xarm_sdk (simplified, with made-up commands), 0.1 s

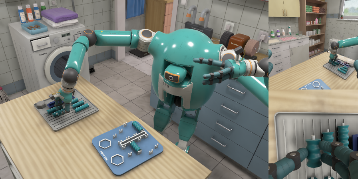R 544 -467 69, 10 -33 -94, -34 -90 28, 18, tips 0 -17 145, 12 17 146, -12 19 147. L 444 175 453, 46 -88 -7, -89 -46 -3, 126, tips 0 75 145, 12 -74 147, -12 -74 147. Base. Camera 1205 297 855, -73 -38 -56, -47 88 3
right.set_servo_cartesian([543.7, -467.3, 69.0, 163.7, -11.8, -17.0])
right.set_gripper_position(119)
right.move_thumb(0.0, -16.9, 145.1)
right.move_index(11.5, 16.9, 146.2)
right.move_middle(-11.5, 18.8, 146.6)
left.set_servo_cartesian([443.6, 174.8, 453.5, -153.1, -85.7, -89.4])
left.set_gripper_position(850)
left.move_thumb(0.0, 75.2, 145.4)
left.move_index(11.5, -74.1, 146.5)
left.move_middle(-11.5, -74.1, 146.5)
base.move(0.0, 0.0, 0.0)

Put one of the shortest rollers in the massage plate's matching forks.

right.set_servo_cartesian([542.4, -447.5, 94.1, 163.5, -12.2, -13.5])
right.set_gripper_position(22)
right.move_thumb(0.0, -1.2, 138.8)
right.move_index(11.5, 5.8, 142.5)
right.move_middle(-11.5, 5.6, 142.3)
left.set_servo_cartesian([443.5, 175.4, 453.3, -153.3, -85.7, -89.3])
base.move(0.0, -0.2, 0.0)
